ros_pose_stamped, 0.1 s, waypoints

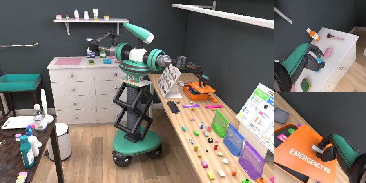R 357 -538 140, 0 1 -100, 84 -54 -1, 11, tips 15 34 124, 24 60 125, 6 59 125, -10 43 56, -22 42 51. L 299 563 336, 1 0 -100, -92 -39 -1, 22, tips 15 -29 125, 24 -65 126, 7 -66 125, -10 -40 66, -21 -39 59. Base. Camera -1562 -1241 953, 72 56 -42, 62 -78 2
right_pose: {position: {x: 0.3568, y: -0.5379, z: 0.1403}, orientation: {x: -0.876, y: -0.481, z: 0.000, w: 0.006}}
right_gripper: {position: 0.0107}
right_thumb: {thumb_x: 0.0151, thumb_y: 0.0340, thumb_z: 0.1241}
right_index: {index_x: 0.0236, index_y: 0.0599, index_z: 0.1253}
right_middle: {middle_x: 0.0062, middle_y: 0.0593, middle_z: 0.1254}
right_ring: {ring_x: -0.0100, ring_y: 0.0425, ring_z: 0.0560}
right_little: {little_x: -0.0217, little_y: 0.0416, little_z: 0.0510}
left_pose: {position: {x: 0.2988, y: 0.5630, z: 0.3356}, orientation: {x: -0.832, y: 0.554, z: -0.005, w: 0.001}}
left_gripper: {position: 0.0219}
left_thumb: {thumb_x: 0.0148, thumb_y: -0.0286, thumb_z: 0.1247}
left_index: {index_x: 0.0236, index_y: -0.0655, index_z: 0.1256}
left_middle: {middle_x: 0.0066, middle_y: -0.0656, middle_z: 0.1254}
left_ring: {ring_x: -0.0097, ring_y: -0.0399, ring_z: 0.0656}
left_little: {little_x: -0.0214, little_y: -0.0392, little_z: 0.0592}
base: {forward: 0.0000, left: 0.0000, turn_left: 0.000}

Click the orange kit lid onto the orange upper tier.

right_pose: {position: {x: 0.3451, y: -0.5498, z: 0.1201}, orientation: {x: -0.911, y: -0.413, z: 0.001, w: 0.003}}
right_gripper: {position: 0.0000}
right_thumb: {thumb_x: 0.0155, thumb_y: 0.0530, thumb_z: 0.1171}
right_index: {index_x: 0.0221, index_y: 0.0508, index_z: 0.1223}
right_middle: {middle_x: 0.0055, middle_y: 0.0486, middle_z: 0.1204}
right_ring: {ring_x: -0.0096, ring_y: 0.0413, ring_z: 0.0571}
right_little: {little_x: -0.0211, little_y: 0.0407, little_z: 0.0517}
left_pose: {position: {x: 0.2986, y: 0.5639, z: 0.3357}, orientation: {x: -0.831, y: 0.557, z: -0.002, w: 0.001}}
left_gripper: {position: 0.0223}
left_thumb: {thumb_x: 0.0149, thumb_y: -0.0290, thumb_z: 0.1248}
left_index: {index_x: 0.0236, index_y: -0.0655, index_z: 0.1255}
left_ring: {ring_x: -0.0097, ring_y: -0.0400, ring_z: 0.0647}
left_little: {little_x: -0.0208, little_y: -0.0390, little_z: 0.0584}
base: {forward: -0.0001, left: 0.0000, turn_left: 0.000}
